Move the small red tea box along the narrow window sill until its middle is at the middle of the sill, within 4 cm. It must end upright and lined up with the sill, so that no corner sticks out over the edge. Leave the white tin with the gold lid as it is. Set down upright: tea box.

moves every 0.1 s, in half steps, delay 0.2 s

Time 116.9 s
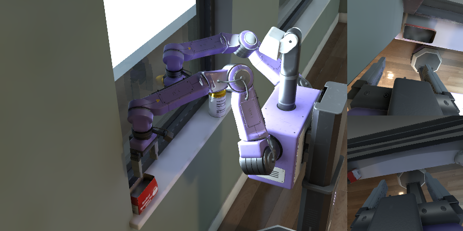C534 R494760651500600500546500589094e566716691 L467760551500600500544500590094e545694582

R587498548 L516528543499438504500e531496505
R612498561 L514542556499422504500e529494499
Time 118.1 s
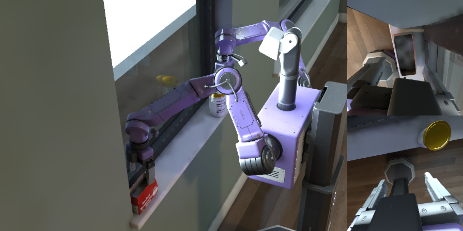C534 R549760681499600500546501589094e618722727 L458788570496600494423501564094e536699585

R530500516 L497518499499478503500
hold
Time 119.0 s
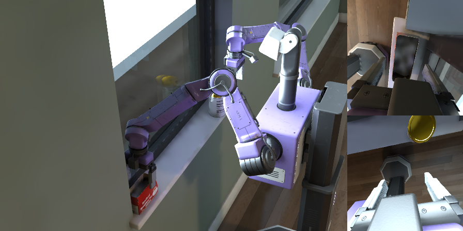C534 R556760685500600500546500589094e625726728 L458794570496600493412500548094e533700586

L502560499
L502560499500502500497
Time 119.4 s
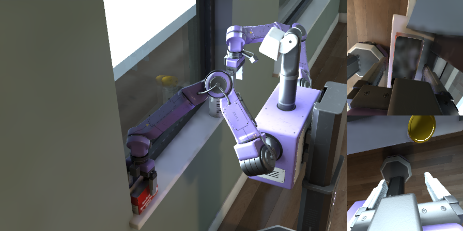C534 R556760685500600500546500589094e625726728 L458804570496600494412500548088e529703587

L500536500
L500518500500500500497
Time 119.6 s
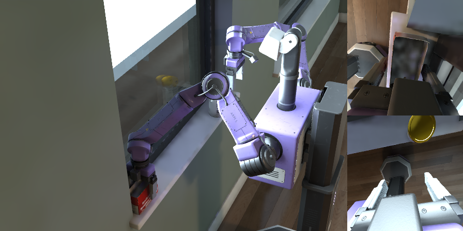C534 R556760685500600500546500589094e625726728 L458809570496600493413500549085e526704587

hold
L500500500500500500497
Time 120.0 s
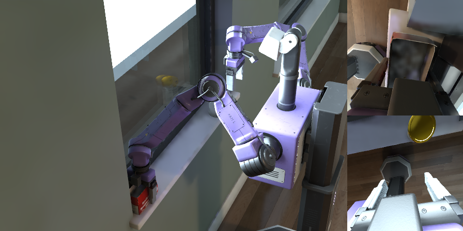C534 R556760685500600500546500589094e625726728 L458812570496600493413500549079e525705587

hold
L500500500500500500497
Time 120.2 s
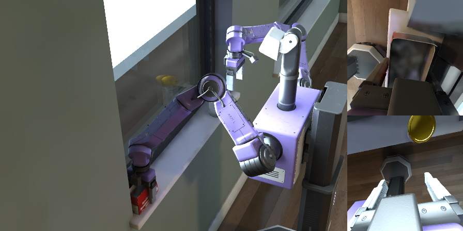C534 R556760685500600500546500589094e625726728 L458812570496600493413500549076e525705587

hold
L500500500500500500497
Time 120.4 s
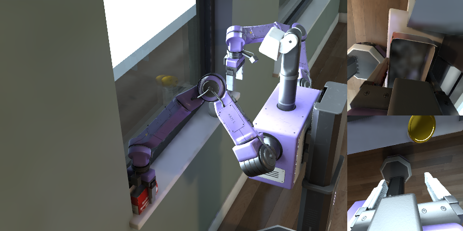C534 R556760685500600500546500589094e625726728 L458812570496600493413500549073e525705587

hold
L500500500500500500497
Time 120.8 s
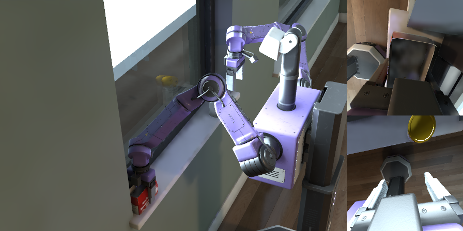C534 R556760685500600500546500589094e625726728 L458812570496600493413500549070e525705587

hold
L503484503
L506470511
L511462522
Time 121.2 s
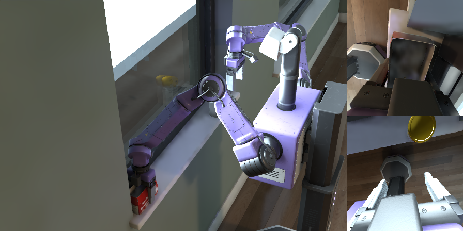C534 R556760685500600500546500589094e625726728 L458812570497600493413500549070e525705587

L517466528e530480497
L514476523e521484493
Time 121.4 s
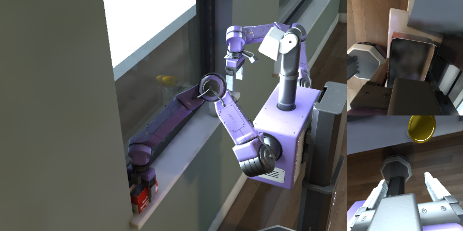C534 R556760685500600500546500589094e625726728 L459809571496600493413500549070e528704587

hold
hold
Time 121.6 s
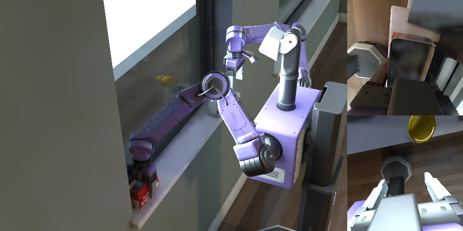C534 R556760685500600500546500589094e625726728 L460806573496600493413500549070e530702587

hold
hold
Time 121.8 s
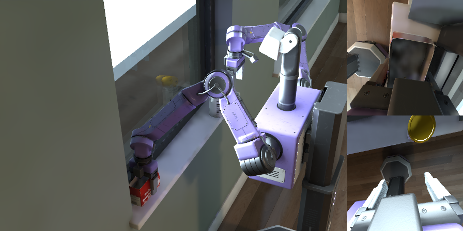C534 R556760685500600500546500589094e625726728 L461806574496600493413500549070e530702587

L510500518e508494498
R502500499 L522500541e518490496
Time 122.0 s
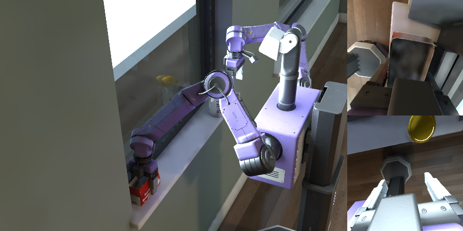C534 R556760685500600500546500589094e625726728 L461806574497600493413500549070e530702586

L537500570e527484493
L549498594e533480492
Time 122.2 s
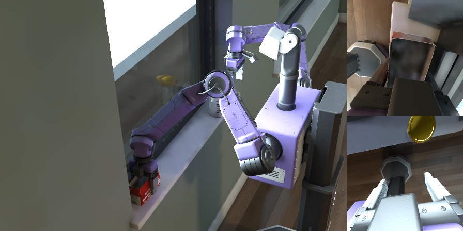C534 R556760685500600500546500589094e625726728 L461806576497600493413500549070e531701586

L558498609500498500500e533480492
L562498615e529482491
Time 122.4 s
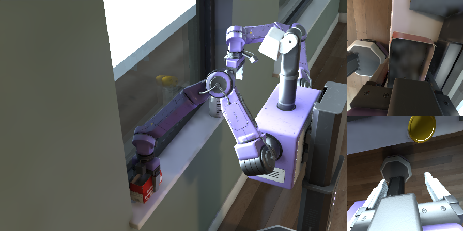C534 R556760685500600500546500589094e625726728 L465806582496600493413500549070e534700586

L562498616e522488491
L562498616e514492491
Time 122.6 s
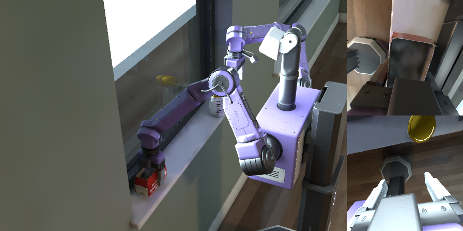C534 R556760685500600500546500589094e625726728 L470806591496600493412500548070e537698585

L563498618500498500500e506496494
L563498618e497500497
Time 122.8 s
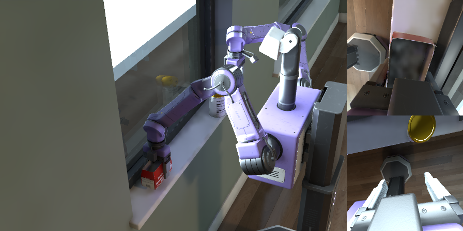C534 R556760685500600500546500589094e625726728 L475806601496600493412500548070e539697585

L563498618e490504501
L563500618e483508505
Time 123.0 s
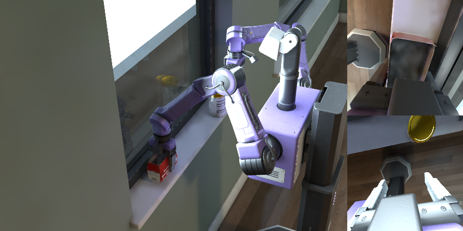C534 R556760685500600500546500589094e625726728 L481806614496600492412500547070e539697585

L561500619e476514512
L561500617502498499500e474520519
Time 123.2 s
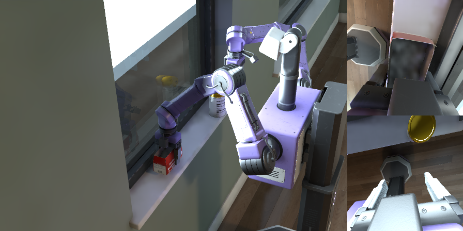C534 R556760685500600500546500589094e625726728 L485806621496600492412500547070e538698585

L561500617e485524532
L559502613e487528538
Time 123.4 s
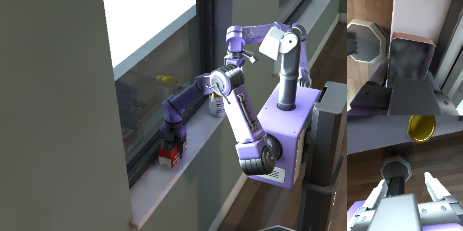C534 R556760685500600500546500589094e625726728 L490806631496600492412500547070e536699587

L555508600e493530544
L546516584e489532539
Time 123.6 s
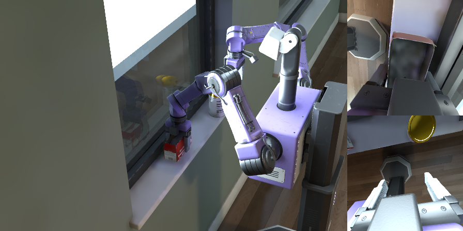C534 R556760685500600500546500589094e625726728 L495806641496600492411500546070e535702590

L532522561e482530529
L521528539e474526519
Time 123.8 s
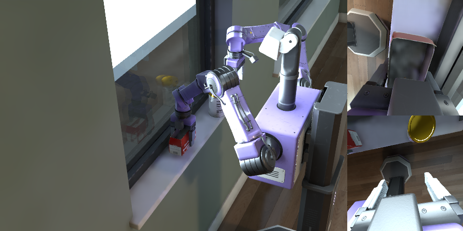C534 R556760685500600500546500589094e625726728 L500807650496600492411500546070e534704594

L511526522e473520509
L506524511e478516505
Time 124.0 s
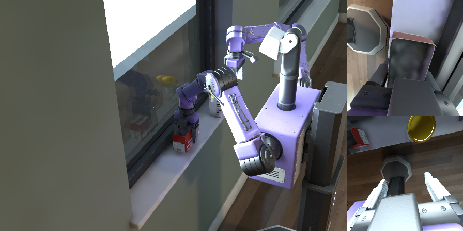C534 R556760685500600500546500589094e625726728 L503809655496600492411500546070e532707596

Le485510500
hold
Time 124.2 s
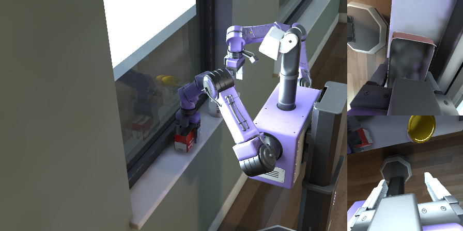C534 R556760685500600500546500589094e625726728 L504811657496600493411500546070e530708596

hold
hold
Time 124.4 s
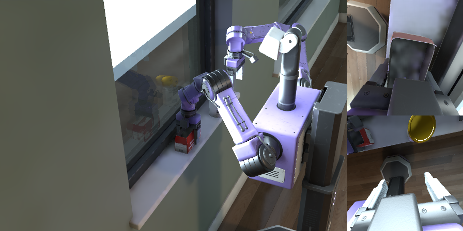C534 R556760685500600500546500589094e625726728 L504812657496600493411500546070e529709596

L502504499500500500524
hold
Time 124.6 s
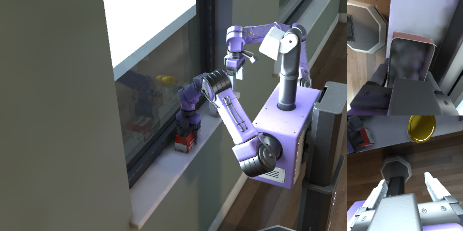C534 R556760685500600500546500589094e625726728 L504812657496600493411500546070e529709596

hold
hold
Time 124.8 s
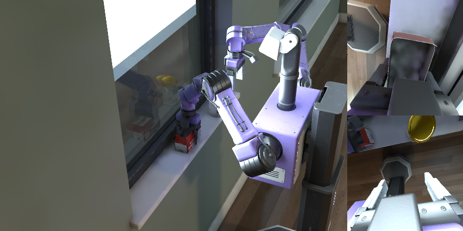C534 R556760685500600500546500589094e625726728 L504812657496600493411500546094e529709596

L499496498
L499478498
L499452498
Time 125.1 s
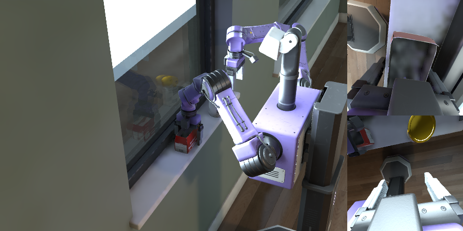C534 R556760685500600500546500589094e625726728 L504813657496600493411500546094e529709596

L500418500
L500392500e517464461
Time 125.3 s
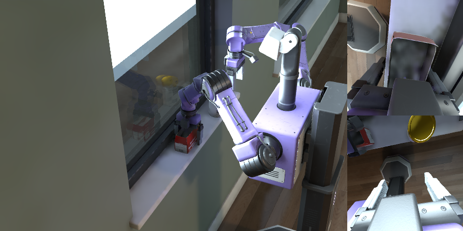C534 R556760685500600500546500589094e625726728 L504810657496600493411500546094e530708595

L506374498e520460456
L515372493e525460454
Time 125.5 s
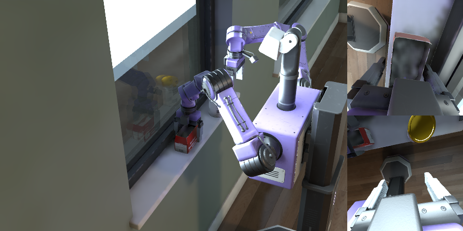C534 R556760685500600500546500589094e625726728 L504804657496600493411500546094e532705592

L538384480e536456449
L559402468e547456443
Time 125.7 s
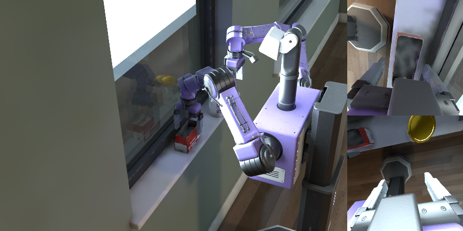C534 R556760685500600500546500589094e625726728 L504793657496600493411500546094e533701588

L568430463e546460447
L562454465e540470456
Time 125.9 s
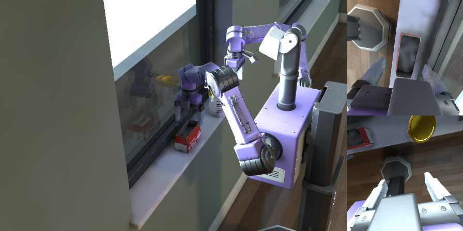C534 R556760685500600500546500589094e625726728 L509781654496600493411500546094e537697584

L543478478e525482473
hold
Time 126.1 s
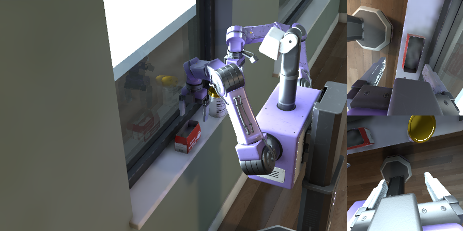C534 R556760685500600500546500589094e625726728 L513777652496600494411499546094e541694579

hold
hold
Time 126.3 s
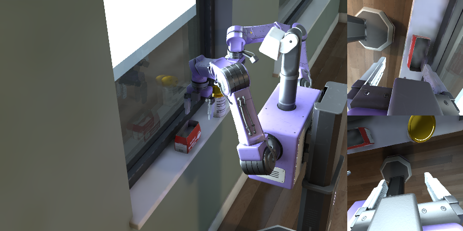C534 R556760685500600500546500589094e625726728 L517775650496600493411499546094e543693578

hold
hold
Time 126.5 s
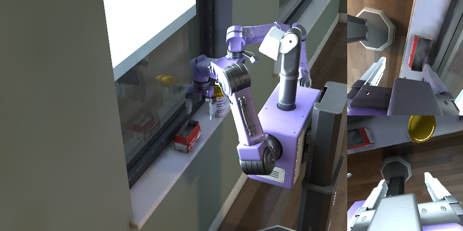C534 R556760685500600500546500589094e625726728 L517775650496600493411500546094e542693578

hold
hold
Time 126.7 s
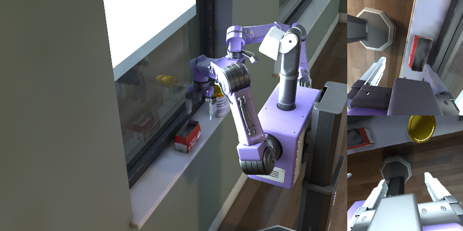C534 R556760685500600500546500589094e625726728 L517775650496600493411500546094e542693578

hold
hold
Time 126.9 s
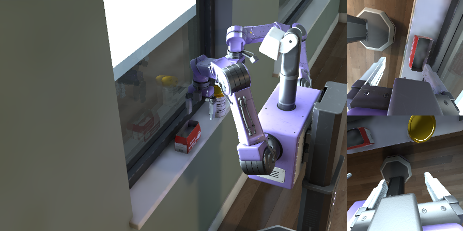C534 R556760685500600500546500589094e625726728 L517775650496600493411500546094e542693578

hold
hold
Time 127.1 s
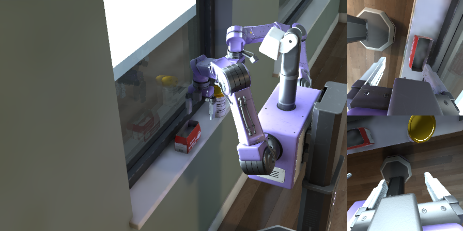C534 R556760685500600500546500589094e625726728 L517775650496600493411500546094e542693578

hold
hold
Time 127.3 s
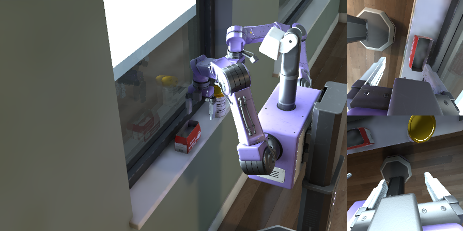C534 R556760685500600500546500589094e625726728 L517775650496600493411500546094e542693578

done
